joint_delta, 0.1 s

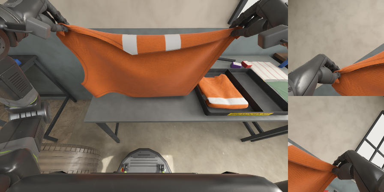R joints 79 78 -37 139 46 -73 60, 440 -289 439, 73 0 -69, 69 -1 73, 0, tips 16 44 124, 22 60 127, 0 56 126, -13 48 122, -27 50 110. L joints 59 37 -4 134 30 -98 28, 474 272 441, 73 0 -68, -68 0 -73, 0, tips 16 -42 124, 22 -57 128, 3 -55 126, -13 -47 121, -28 -49 110. Torso joints 277. Base. Head 0 50. Camera 94 -1 558, 60 0 -80, 0 -100 0

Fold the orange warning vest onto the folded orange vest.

R528496524504509483495500t506542472i497467484m505486492r500500500l500499500 L541501503506506488502500t506455470i496533483m502515492r500499500l500500500 B500500500
